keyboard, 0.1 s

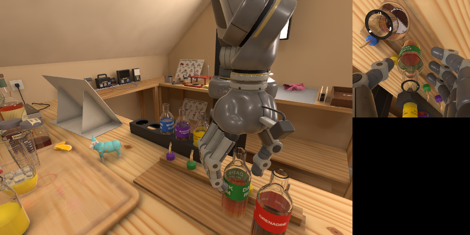R 122 244 300, 0 100 1, -99 0 -14, 69, tips 0 -46 176, 30 45 178, 0 46 178, -30 45 178. Base. Camera 373, -1 37 93, 100 3 0

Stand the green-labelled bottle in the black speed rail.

> f6 x2 thumb 0 -5 0 index 0 4 0 middle 0 2 0 ring 0 3 -1
